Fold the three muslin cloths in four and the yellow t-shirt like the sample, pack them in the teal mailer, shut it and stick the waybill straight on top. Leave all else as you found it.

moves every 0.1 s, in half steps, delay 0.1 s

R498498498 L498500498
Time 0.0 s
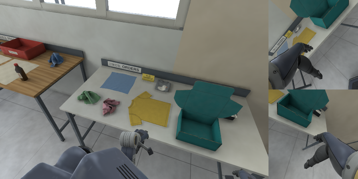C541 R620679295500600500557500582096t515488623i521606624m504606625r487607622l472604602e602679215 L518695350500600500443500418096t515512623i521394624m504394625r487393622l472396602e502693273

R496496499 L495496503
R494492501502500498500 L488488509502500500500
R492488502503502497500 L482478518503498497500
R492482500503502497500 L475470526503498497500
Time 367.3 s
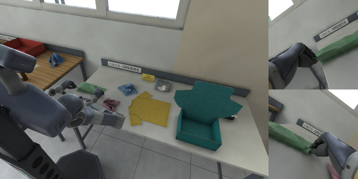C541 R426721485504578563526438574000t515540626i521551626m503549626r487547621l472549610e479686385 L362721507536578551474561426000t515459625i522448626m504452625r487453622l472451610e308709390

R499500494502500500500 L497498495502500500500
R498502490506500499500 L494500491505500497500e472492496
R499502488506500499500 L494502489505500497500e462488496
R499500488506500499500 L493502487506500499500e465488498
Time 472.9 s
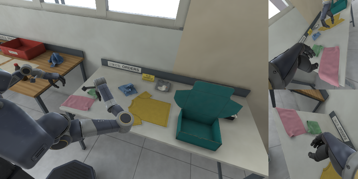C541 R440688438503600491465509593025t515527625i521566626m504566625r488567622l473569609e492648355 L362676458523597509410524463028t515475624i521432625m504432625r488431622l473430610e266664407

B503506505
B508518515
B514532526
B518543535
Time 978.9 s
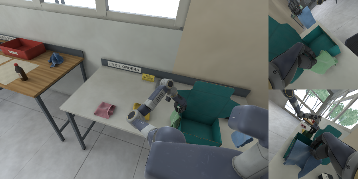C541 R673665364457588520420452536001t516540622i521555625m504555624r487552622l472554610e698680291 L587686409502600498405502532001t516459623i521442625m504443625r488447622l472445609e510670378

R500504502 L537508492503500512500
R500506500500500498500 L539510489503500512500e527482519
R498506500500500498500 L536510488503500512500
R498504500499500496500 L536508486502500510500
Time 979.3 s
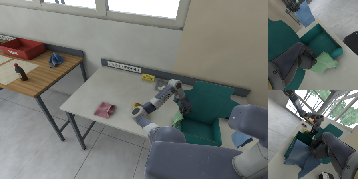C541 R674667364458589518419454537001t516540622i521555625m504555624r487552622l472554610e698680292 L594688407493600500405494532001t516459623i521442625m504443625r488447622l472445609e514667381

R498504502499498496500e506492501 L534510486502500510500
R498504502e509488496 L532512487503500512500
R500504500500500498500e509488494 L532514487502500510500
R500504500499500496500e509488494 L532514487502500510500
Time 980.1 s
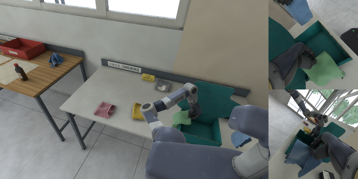C541 R674669366462591517417458536001t516540622i521555625m504555624r487552622l472554610e700677291 L610695402476597503408477532001t516459623i521442625m504443625r488447622l472445609e530663386

R500504500499500496500 L528518488504500507500
R500504500499500496500 L528518488501500506500
R498504500 L526520488501500504500e527496502
R498504502500500498500 L526520488
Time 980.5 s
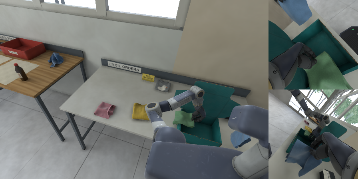C541 R675671366464592516415461536001t516540622i521555625m504555624r487552622l472554610e700676291 L615699400472596504409472531001t516459623i521442625m504443625r488447622l472445609e535663387

R498504502497500497500 L524522489502500502500
R498504502 L524524489
R498504502499498496500 L524522489
R498506500 L524522489500500502500
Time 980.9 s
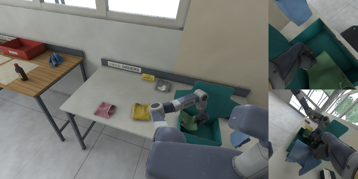C541 R675672367465593514415463537001t516540622i521555625m504555624r487552622l472554610e700676292 L621704398470595505410470531001t516459623i521442625m504443625r488447622l472445609e540663387

R498504500500500498500 L525522491500500498500
R498504500500500498500 L522524489499500494500
R497504503499498496500 L520524489498500492500
R497504503 L521524491498500492500
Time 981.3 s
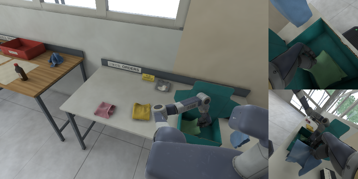C541 R675673368467593514414464536001t516540622i521555625m504555624r487552622l472554610e700676292 L627710396472596504409472531001t516459623i521442625m504443625r488447622l472445609e545665385

R498504502499500496500 L521524491498500490500
R498504500499500496500 L520526489498500490500
R498504500 L518524490498500490500
R498504502500500498500 L516524490495500489500e503514493
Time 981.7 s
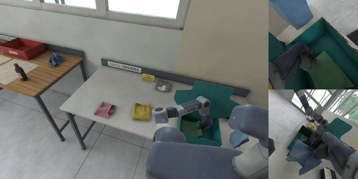C541 R675675368469594513413467536001t516540622i521555625m504555624r487552622l472554610e701675293 L632715394478598502408479532001t516459623i521442625m504443625r488447622l472445609e546670384

R498504502497500497500 L515524493495500489500
R498502500 L513522495498500490500
R498502500500498498500 L509514496498500492500
L505508495
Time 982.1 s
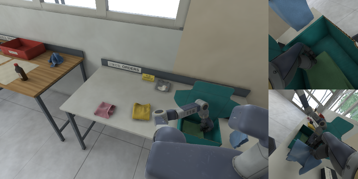C541 R676676369471595511412469536001t516540622i521555625m504555624r487552622l472554610e701675293 L636721393485599500406486532001t516459623i521442625m504443625r488447622l472445609e547673382

L501504496500500498500
hold
hold
hold
hold
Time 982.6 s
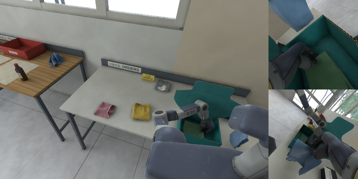C541 R676676369471595511412469535001t516540622i521555625m504555624r487552622l472554610e701675294 L637721392487599499406488532001t516459623i521442625m504443625r488447622l473445609e547674381

hold
R496498499 L496498501
hold
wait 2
L502500498
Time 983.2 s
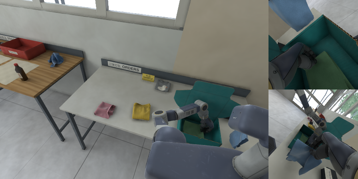C541 R675676369471595511412469535001t516540622i521555625m504555624r487552622l472554610e701675294 L637721392487599499406488532001t516459623i521442625m504443625r488447622l473445609e547674381

L503502497500500498500
L505502497
L505504497500500498500
L505502497500500498500
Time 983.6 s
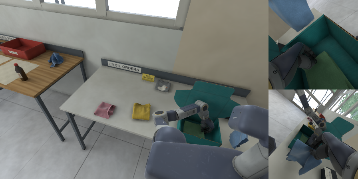C541 R675676369471595511412469535001t516540622i521555625m504555624r487552622l472554610e701675294 L638722392487599499406489532001t516459623i521442625m504443625r488447622l473445609e547674381

L503502495
L501500496500500498500
L500500498
hold
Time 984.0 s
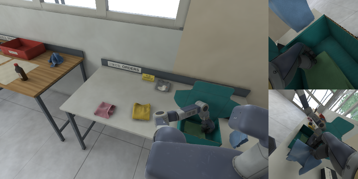C541 R675676369471595511412469535001t516540622i521555625m504555624r487552622l472554610e701675294 L639723392489599498406490532001t516459623i521442625m504443625r488447622l472445609e548675380

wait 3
Lt500496499m500501500r500499500l500499500
Lt500503500i500498500m500497500r500494500l499494501
Lt500511501i500492500m500491500r500493499l499491500
Lt499515501i500490500m500489500r500489500l500490500
Lt499513501i500491501r500491500l500493500
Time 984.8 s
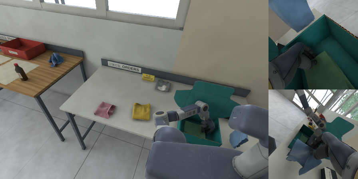C541 R676676369471595511412469535001t516540622i521555625m504555624r487552622l472554610e701675294 L639723392489599498406490532016t515467624i521436625m504436625r488440621l472437609e548675380

Lr500491501l501492500
Lt500503500r500495500
hold
hold
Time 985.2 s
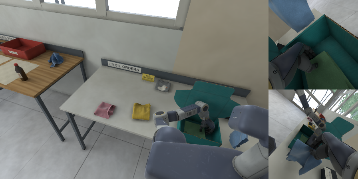C541 R676676369471595511412469535001t516540622i521555625m504555624r487552622l472554610e701675294 L639723392489599498406490532027t515474624i521432626m504432625r488432622l473430609e548675380

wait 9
L500494498499500496500
L503490497498500492500
L505484495495500489500
L505476495495500485500
